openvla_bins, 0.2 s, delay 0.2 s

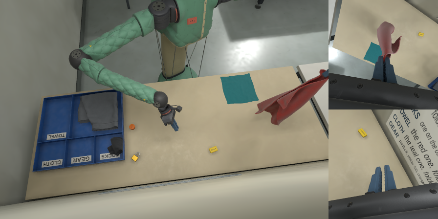R 70 108 1002, 45 76 46, -19 59 -78, 8. L 672 -149 707, 2 37 93, -93 35 -12, 3. Base. Camera 1237, -2 -37 -93

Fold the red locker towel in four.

138 125 115 75 110 94 21 128 128 128 128 128 128 0 128 128 128
